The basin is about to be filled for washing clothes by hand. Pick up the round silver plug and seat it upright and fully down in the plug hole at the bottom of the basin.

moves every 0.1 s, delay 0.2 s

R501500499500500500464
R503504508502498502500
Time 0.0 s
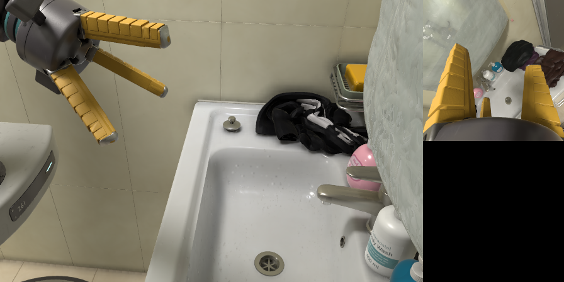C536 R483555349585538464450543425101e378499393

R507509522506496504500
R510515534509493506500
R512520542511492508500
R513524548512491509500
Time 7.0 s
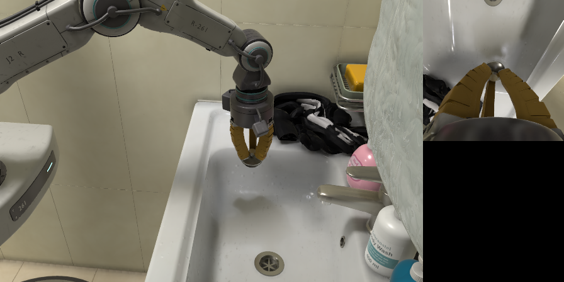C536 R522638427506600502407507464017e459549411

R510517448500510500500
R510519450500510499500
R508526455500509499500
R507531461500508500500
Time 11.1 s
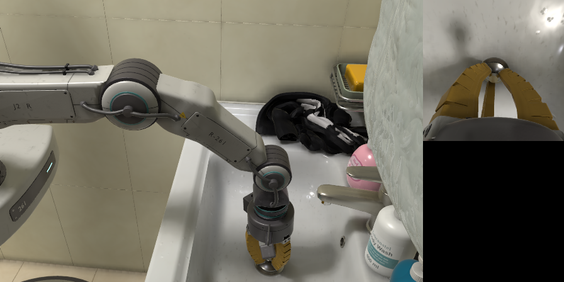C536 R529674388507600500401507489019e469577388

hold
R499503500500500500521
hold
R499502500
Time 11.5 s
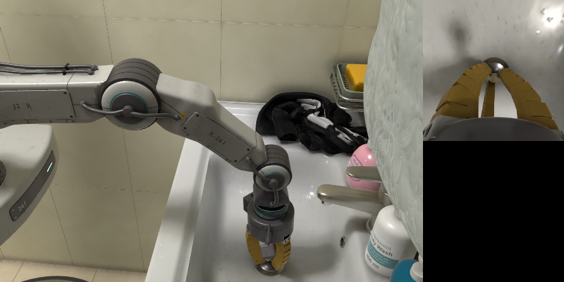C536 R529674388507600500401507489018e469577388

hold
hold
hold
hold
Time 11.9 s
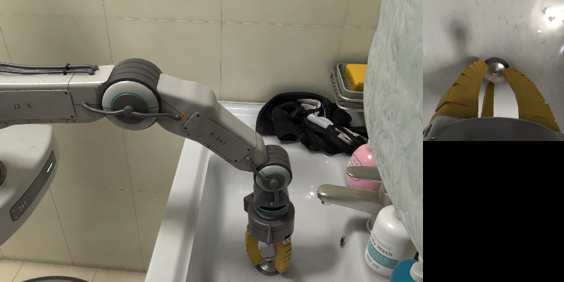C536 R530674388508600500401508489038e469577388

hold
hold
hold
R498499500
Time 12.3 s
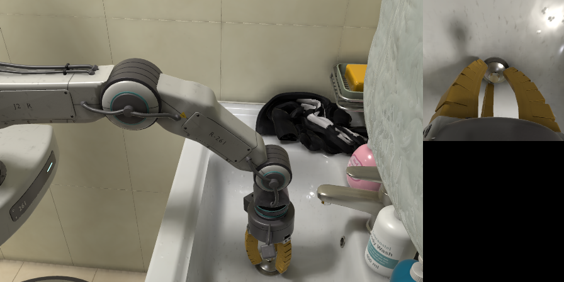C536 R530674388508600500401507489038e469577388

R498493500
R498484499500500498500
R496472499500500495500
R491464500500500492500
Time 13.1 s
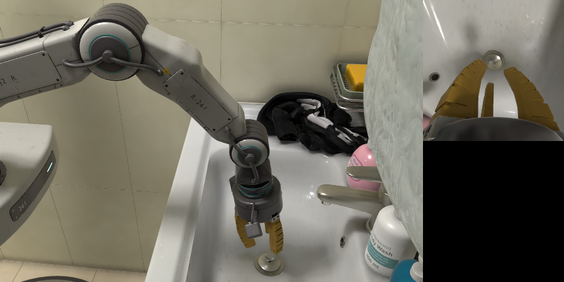C536 R525659388521598500403521489040e465556389

R472470501500500484500
R474472500500500485500
R478477500500500487500
R484483500500500491500
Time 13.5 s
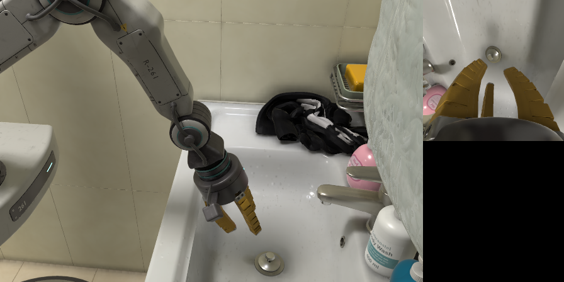C536 R514646388543590499410543489040e455536389

R490489500500500494500
R495494500500500497500
hold
hold
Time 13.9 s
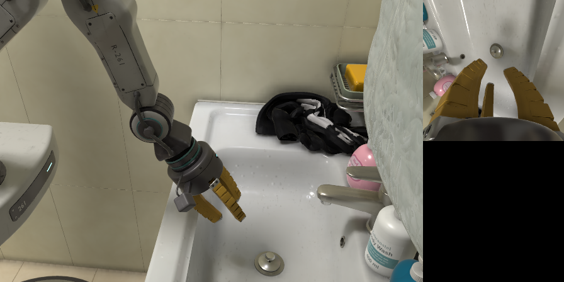C536 R508639388554584499416554489040e448527389

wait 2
R500501499
R501501499
R501501499
hold
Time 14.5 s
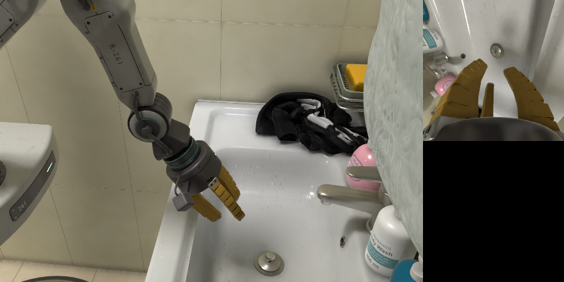C536 R508639388554584499416554490040e448527389

hold
hold
hold
hold
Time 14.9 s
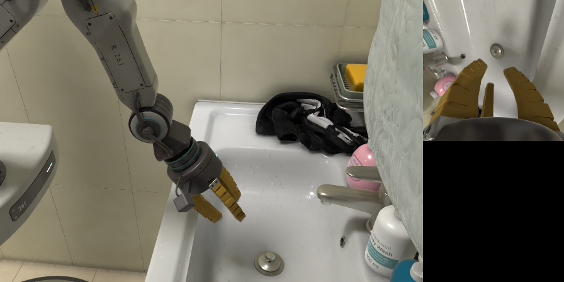C536 R508640388554584499416554490040e448527389

hold
hold
hold
hold
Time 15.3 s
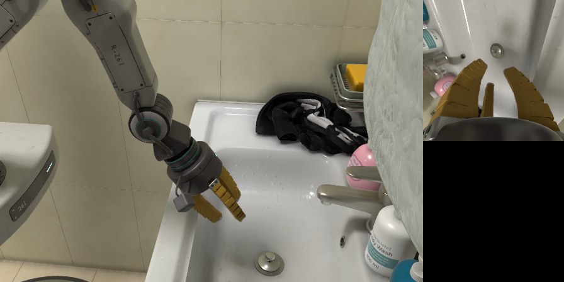C536 R508640388554584499416554490040e448527389

done
